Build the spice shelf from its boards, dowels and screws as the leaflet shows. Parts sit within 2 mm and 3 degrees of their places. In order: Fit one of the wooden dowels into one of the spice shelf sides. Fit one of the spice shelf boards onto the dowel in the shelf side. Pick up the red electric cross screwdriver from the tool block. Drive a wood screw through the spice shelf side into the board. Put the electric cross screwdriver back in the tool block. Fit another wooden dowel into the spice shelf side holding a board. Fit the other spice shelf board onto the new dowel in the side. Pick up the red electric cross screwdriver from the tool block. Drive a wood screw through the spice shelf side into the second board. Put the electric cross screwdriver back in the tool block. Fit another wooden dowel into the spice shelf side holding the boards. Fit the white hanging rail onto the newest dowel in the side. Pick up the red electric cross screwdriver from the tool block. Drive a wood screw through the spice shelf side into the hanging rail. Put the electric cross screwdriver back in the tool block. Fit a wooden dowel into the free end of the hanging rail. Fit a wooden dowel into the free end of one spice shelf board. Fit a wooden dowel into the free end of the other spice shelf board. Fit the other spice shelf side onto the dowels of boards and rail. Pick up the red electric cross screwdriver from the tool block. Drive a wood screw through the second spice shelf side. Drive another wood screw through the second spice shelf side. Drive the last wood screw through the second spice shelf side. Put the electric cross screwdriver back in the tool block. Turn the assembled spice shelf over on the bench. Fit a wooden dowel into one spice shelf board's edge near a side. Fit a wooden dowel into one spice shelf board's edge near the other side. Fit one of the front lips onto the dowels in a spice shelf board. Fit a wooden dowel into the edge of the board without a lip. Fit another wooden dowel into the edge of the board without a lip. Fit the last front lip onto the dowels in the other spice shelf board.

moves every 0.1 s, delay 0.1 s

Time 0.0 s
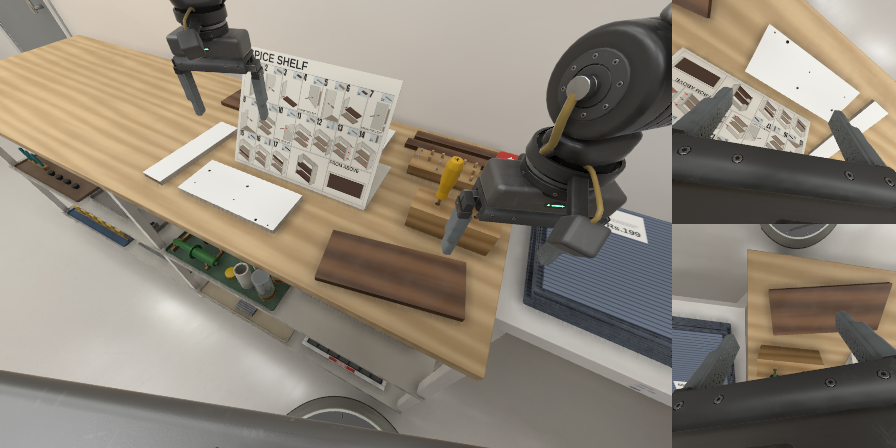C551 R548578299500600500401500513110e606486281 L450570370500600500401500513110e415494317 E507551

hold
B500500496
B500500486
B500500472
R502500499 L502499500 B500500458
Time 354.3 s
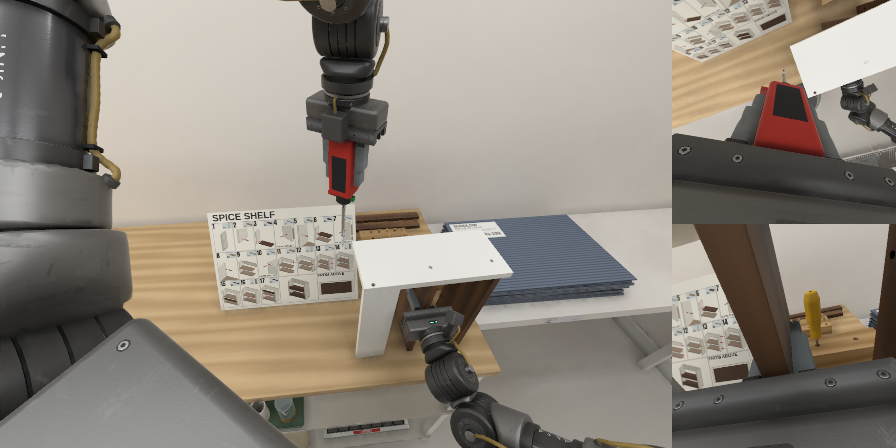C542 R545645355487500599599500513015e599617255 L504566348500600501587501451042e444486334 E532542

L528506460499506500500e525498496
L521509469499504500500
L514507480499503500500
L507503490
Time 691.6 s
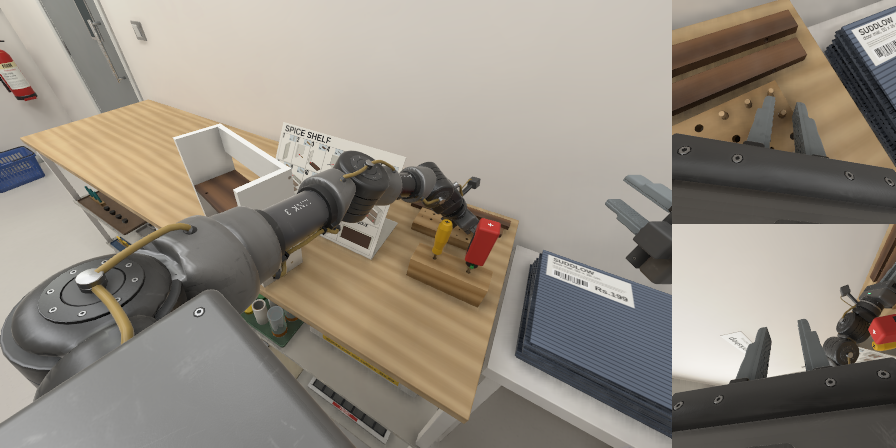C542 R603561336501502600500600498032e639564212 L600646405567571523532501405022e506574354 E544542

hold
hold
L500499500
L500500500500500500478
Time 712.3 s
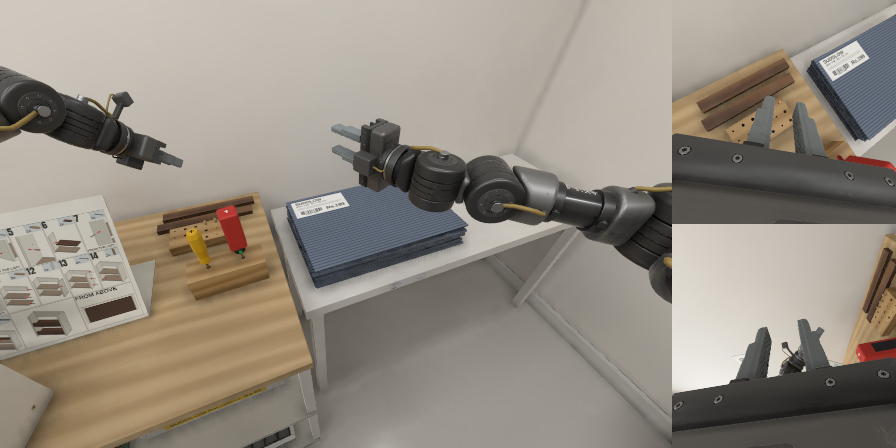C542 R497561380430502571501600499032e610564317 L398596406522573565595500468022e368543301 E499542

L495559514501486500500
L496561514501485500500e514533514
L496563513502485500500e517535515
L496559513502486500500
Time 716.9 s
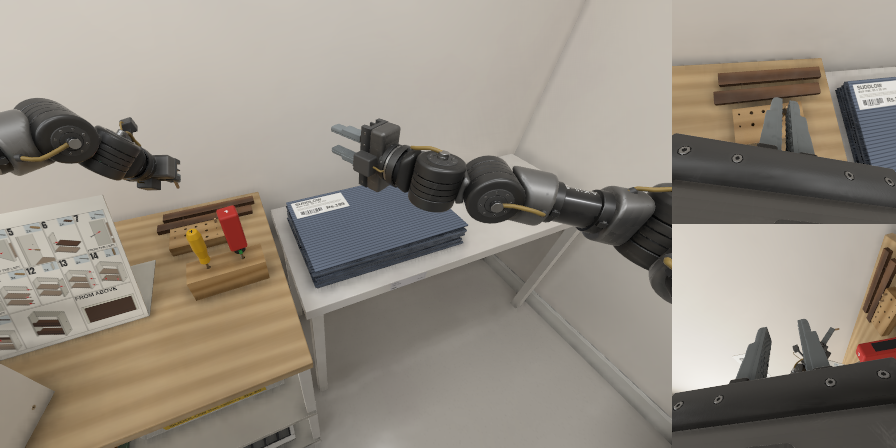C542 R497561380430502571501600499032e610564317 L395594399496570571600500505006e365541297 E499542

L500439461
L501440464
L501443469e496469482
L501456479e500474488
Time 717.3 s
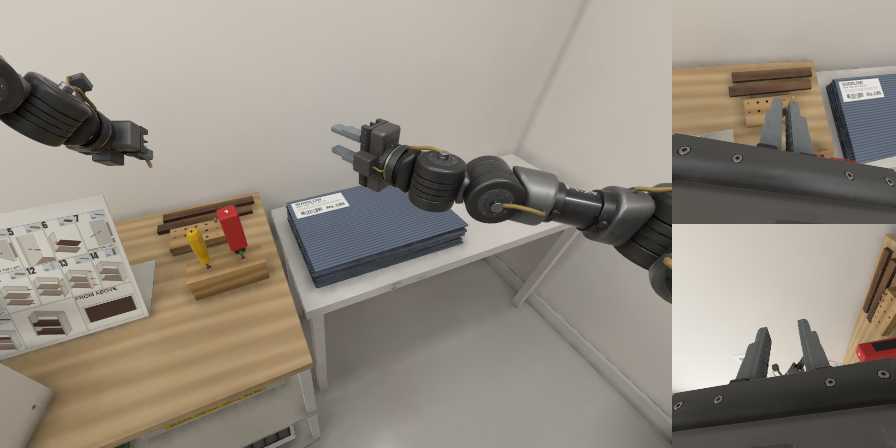C542 R497561380430502571501600499032e610564317 L395572386497570571600500505006e361532290 E499542

L500470488
L500485495
hold
hold
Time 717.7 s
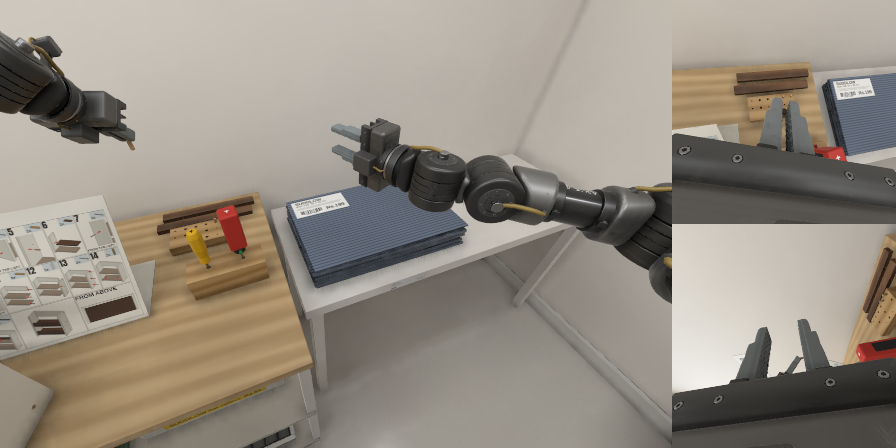C542 R497561380430502571501600499032e609564317 L395561381496570571600500505006e360525286 E499542

hold
hold
B500500502
B500500509
B500500520
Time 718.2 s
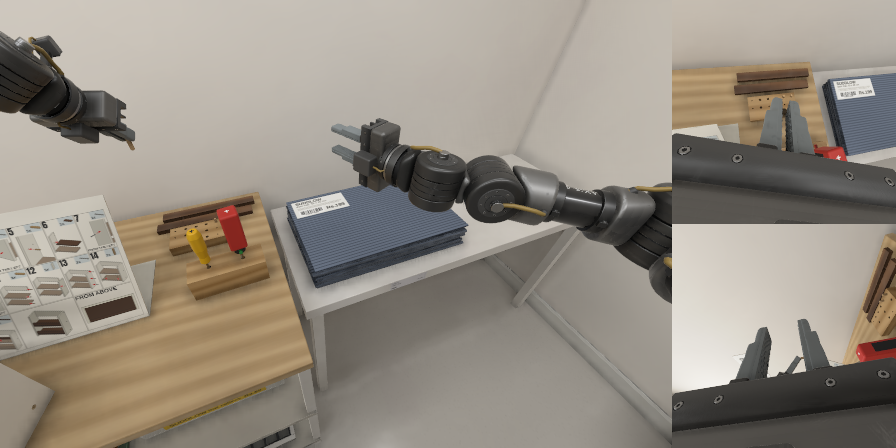C542 R497561380430502571501600499032e609564317 L395561381496571571600500505006e361525286 E499542

R498500500 L498500499 B500500531
B500500541
R497499499 L497500498 B500500550
R498499499 B500500558
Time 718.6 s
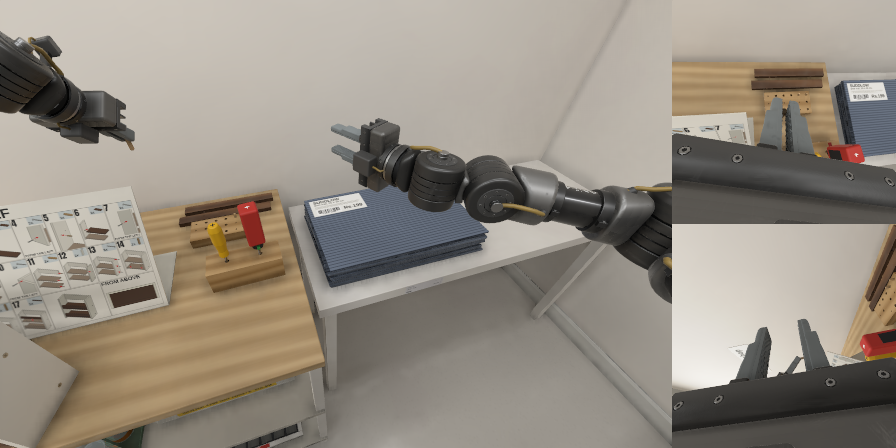C542 R497561380430502571501600499032e607564320 L395562381496571571600500505006e359525283 E499542

B500500565
R499500499 L499500499500499499500 B500500570
L499500499 B500500575
L499500499500500500500 B500500578
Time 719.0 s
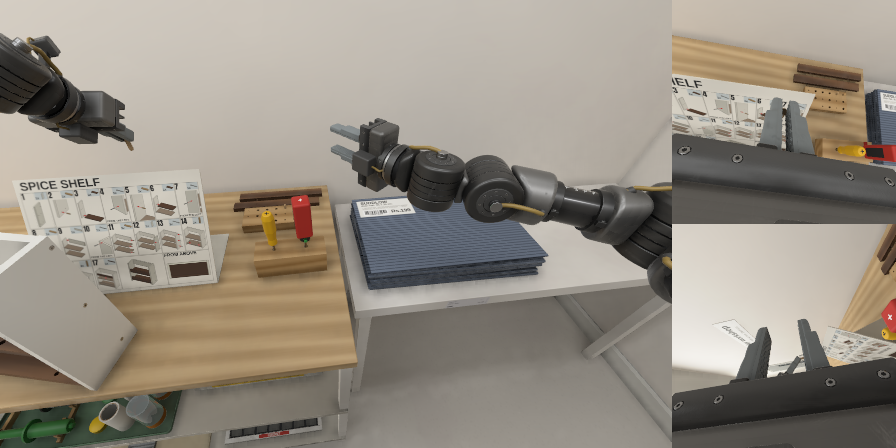C542 R496561380430502571501600499032e609564317 L395562381496571571600500505006e360525286 E499542

B500500580
B500500580
L500499499 B500500577
B500500576
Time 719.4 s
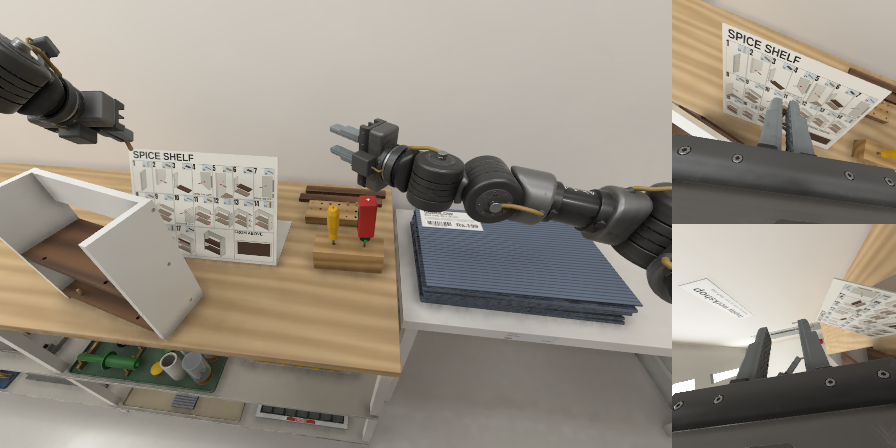C542 R496561380430502571501600499032e609564317 L395562381496571571600500505006e360525286 E499542

B500500572
B500500566
B500500558
L502500500 B500500551
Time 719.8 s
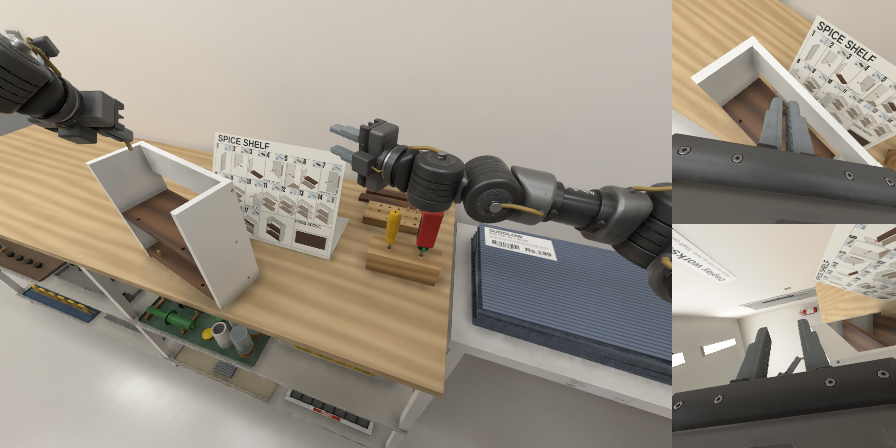C542 R496561380430502571501600499032e607564320 L395562381497571571600500505006e359525283 E499542

B500500543
R502500500 B500500533
R502500500 L502499501 B500500523
R503500500 B500500512
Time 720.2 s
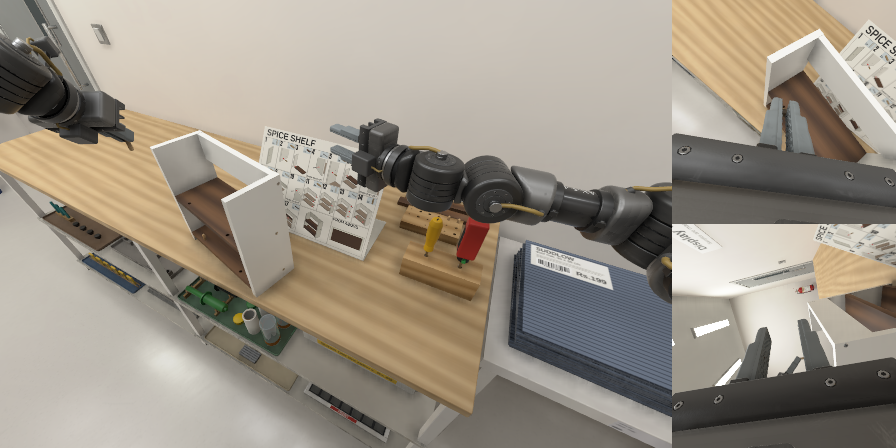C542 R496561380430502571501600499032e609564318 L395562381497571571600500505006e360525285 E499542

L503499501
hold
hold
hold
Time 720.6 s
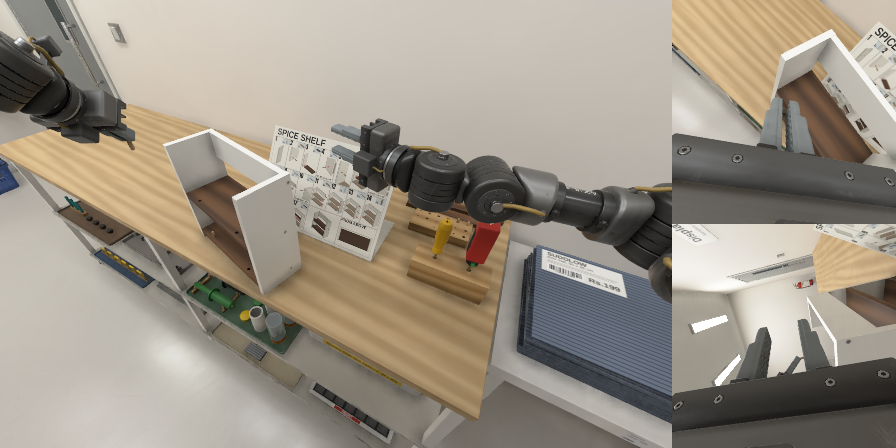C542 R497561380430502571501600499032e609564317 L395561381496571571600500505006e361525286 E499542

hold
L500508499500503500500
L502518497499506500500
L505533494498511499500
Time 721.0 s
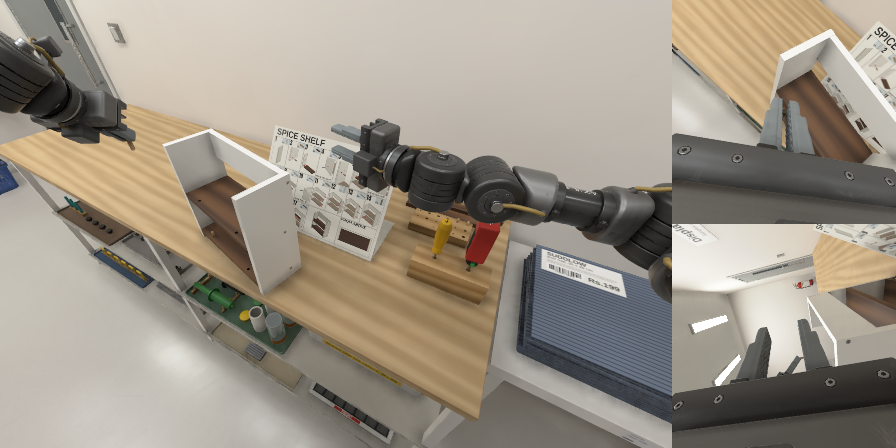C542 R497561380430502571501600499032e609564317 L396564381498571571600500503006e359527286 E499542

L508544490498515498500
L514551486498518498500
L521551483499518499500
L527549481499517499500
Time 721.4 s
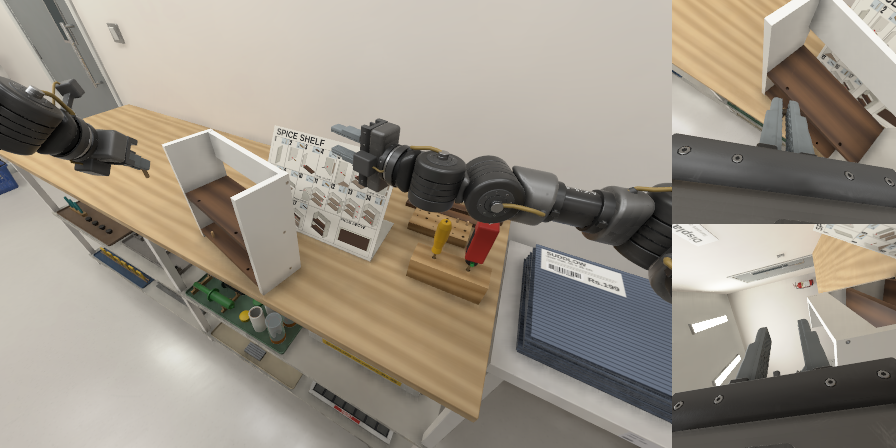C542 R497561380430502571501600499032e610564317 L400581377513573567598498482006e353538282 E499542

L531547481500517499500e492522493
L533546481500516499500
L533546482501514499500
L531545484501513499500
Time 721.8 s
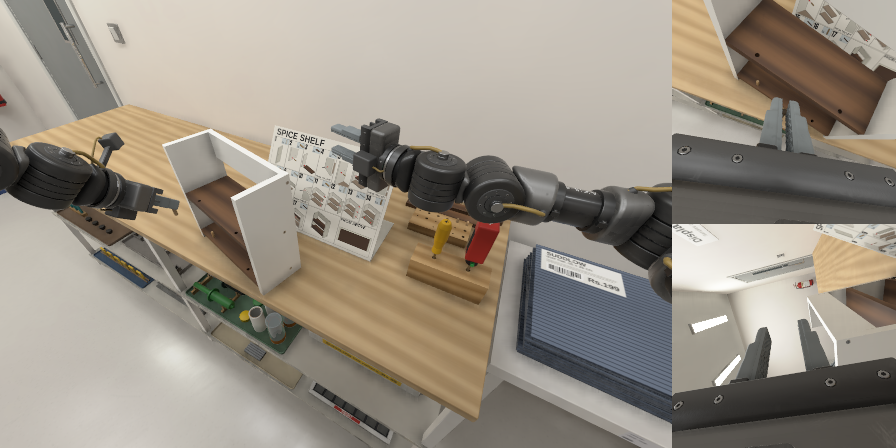C542 R497561380430502571501600499032e609564317 L411598370527573563593498463006e351545280 E499542

L530544487501512499500
L530545490501511500500
L530547492502510500500
L528546496502509500500e511525514
